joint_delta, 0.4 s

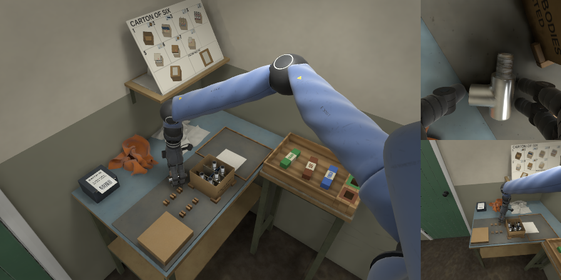R joints 96 24 -124 75 -57 15 -22, 913 -178 32, 0 8 -100, -97 24 2, 71, tips 0 -47 176, 15 46 178, -15 46 178. Torso joints 749. Base. Camera 147 194 988, 60 -45 -67, -60 -80 0

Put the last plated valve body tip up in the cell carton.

R499501500502502497500470t500518500i500486500m500487500 B500500500
